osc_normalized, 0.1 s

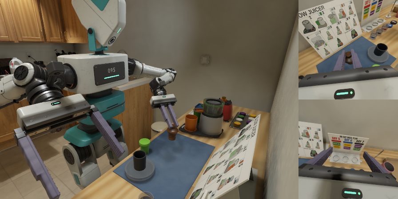R 518 -422 303, 82 -7 -57, -9 -100 0, 128. L 466 70 163, 66 -46 -59, -57 -82 0, 23. Base. Camera 750 -573 531, -52 79 -33, 83 55 1

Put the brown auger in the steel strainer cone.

[0.000, 0.000, 0.000, 0.000, 0.000, 0.000, -1.00, 0.033, 0.111, 0.094, 0.000, 0.001, 0.110, 0.74, 0.000, 0.000, 0.000]
